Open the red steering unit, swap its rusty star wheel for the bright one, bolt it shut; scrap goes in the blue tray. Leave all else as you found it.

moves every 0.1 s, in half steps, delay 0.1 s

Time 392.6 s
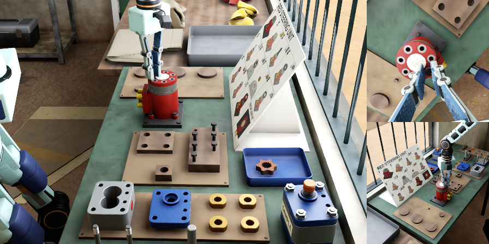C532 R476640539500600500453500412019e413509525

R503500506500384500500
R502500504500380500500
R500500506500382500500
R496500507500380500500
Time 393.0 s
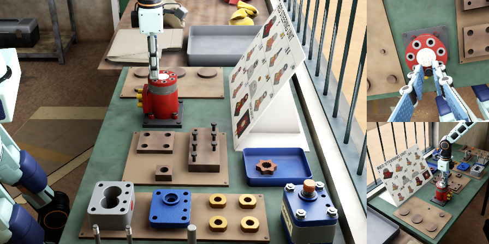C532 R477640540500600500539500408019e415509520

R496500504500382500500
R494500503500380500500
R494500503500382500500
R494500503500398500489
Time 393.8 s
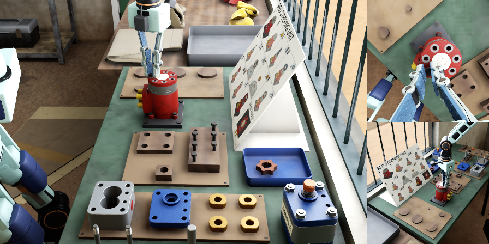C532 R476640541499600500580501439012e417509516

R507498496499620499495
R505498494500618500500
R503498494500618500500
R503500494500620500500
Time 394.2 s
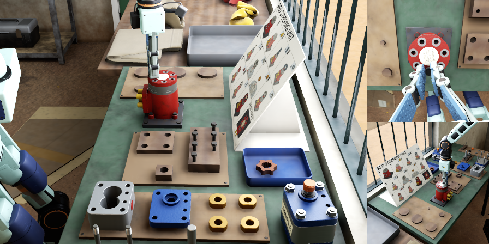C532 R476640539500600501491501400012e415509521

R500500494499620501500
R498500496499612501500
R500498497499570499500e489502523
R501498501499514499510
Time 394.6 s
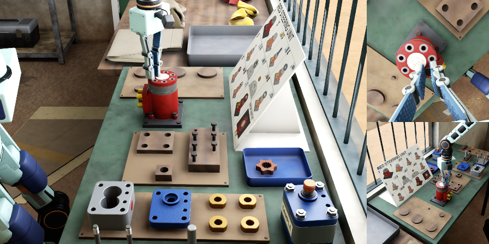C532 R476640538500600500434500425012e413509526

R504498504500454500507
R504500504500406500500
R502500504500384500500
R499500507501384499500
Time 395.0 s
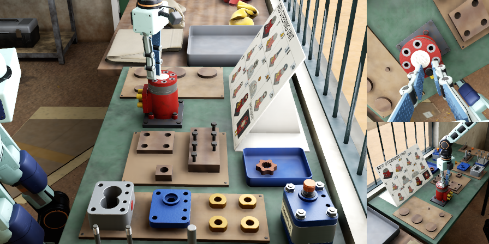C532 R477640539500600500484500401019e414509523

R499500507501380499500
R497500506500380500500
R497500506500380500500
R496500504500384500500
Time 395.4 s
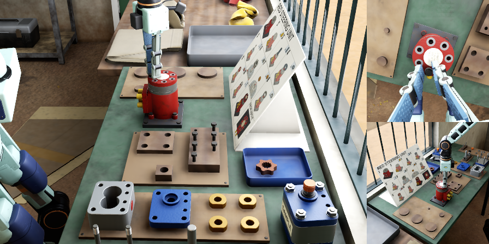C532 R476640541500600500568500426019e416509517

R493500502500382500500
R493500502500398500489
R500500500500480500500
R504500498500570500500
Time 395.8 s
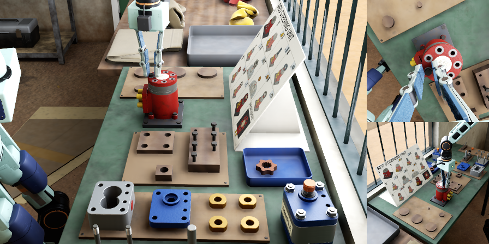C532 R475640541499600500595501468013e417509514

R510500498500612500500
R508500497500620500500
R507500496499622499495
R507500496499622499500
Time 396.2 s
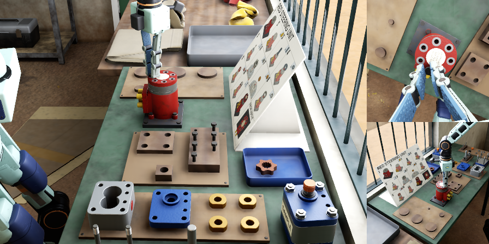C532 R476640540499600500546501411012e416509519

R505500494499622499500
R503500494499618499500
R503500494499620499500
R501500496499614499500
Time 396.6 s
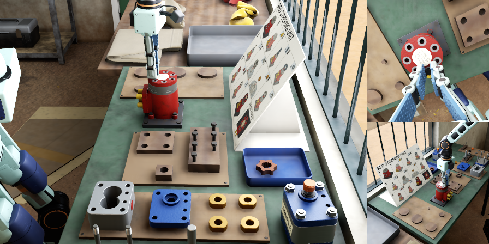C532 R476640539500600500459500409012e414509523

R501500499500572500500
R503500500500526500500
hold
hold
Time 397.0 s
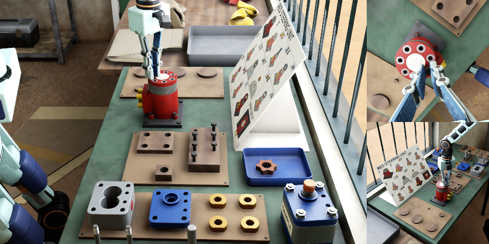C532 R476640538500600500433500426012e413509525

R506500503499452499510
R506500505500402497507
R504500507501380499500
R500500506500380500500
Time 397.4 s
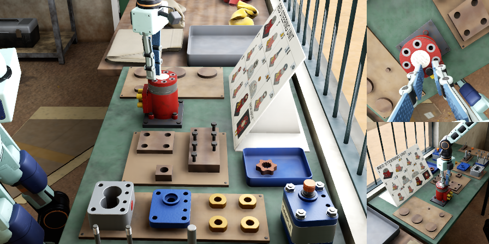C532 R477640539500600500485500401019e414509522

R500500506500382500500
R497500506500384500500
R496500504500380500500
R495500506500380500500
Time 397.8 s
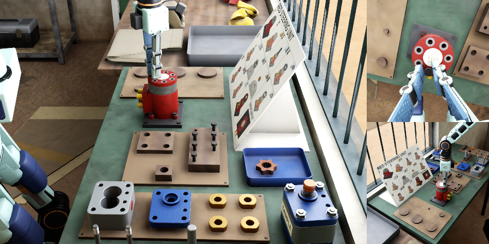C532 R476640541500600500568500427019e416509517

R494500503500382500500
R496500502500400500489
R500500500500480500500e499500501
R503500500500570500500
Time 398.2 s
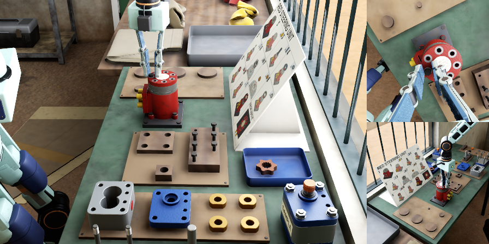C532 R475640541500600500595500469013e417509514

R508498497500614500500
R508498497500622500500
R507498496500620500495
R505498494499622499500
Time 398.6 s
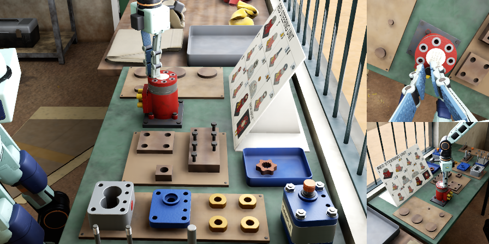C532 R476640540499600500546501411012e416509519

R505498494499622499500
R503498494499618499500
R501498496499620499500
R501498496500614500500
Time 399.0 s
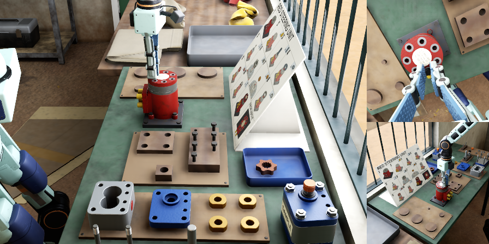C532 R476640539500600500450500414012e414509524

R501498499500570500500
R503498500500516500510
R506498503499456499507
R506498505500408497500
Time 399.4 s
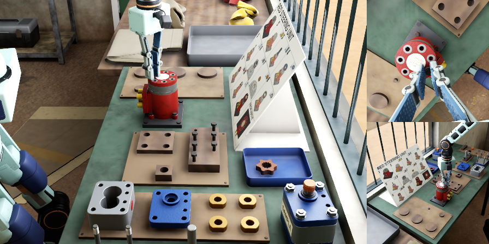C532 R476640538500600500445500416020e413509524

R502500507500386500500
R500500506500380500500
R500500506500382500500
R497500506500380500500
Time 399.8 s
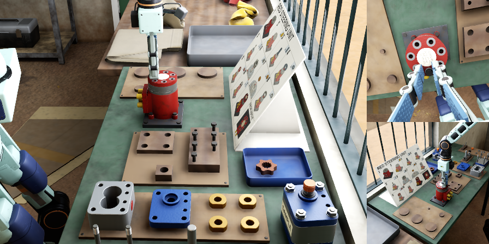C532 R477640540500600500540500408019e415509519

R496500504500382500500
R494500503500382500500
R494500503500382500500
R494500503500398500489
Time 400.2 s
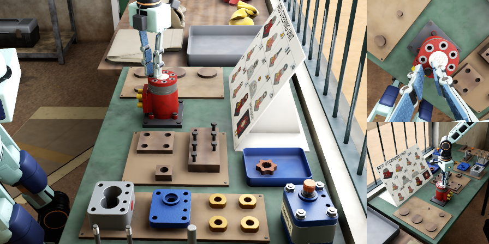C532 R476640541500600500593500463019e417509514

R499500501501480501500
R504500498501570501500
R508500497500612500500e491500530
R508500497499620499500
